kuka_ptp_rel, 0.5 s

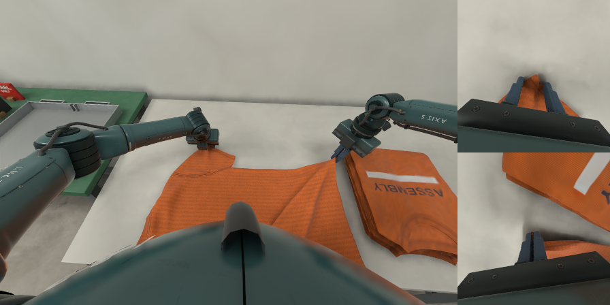R joints 85 51 -108 76 -80 65 -104, 518 -335 887, 0 14 -99, -82 -56 -8, 4. L joints 65 20 -90 64 -128 56 56, 613 119 817, 41 -1 -91, 0 -100 2, 41. Torso joints 457. Base. Head 3 50. Camera 106 4 1380, 64 3 -77, 5 -100 0

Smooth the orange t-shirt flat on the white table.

R: GRIP(0.9)
L: PTP_REL {A1 -0.02, A2 -0.06, A3 0.05, A4 -0.13, A5 0.14, A6 -0.03, A7 -0.15}
L: GRIP(26.4)
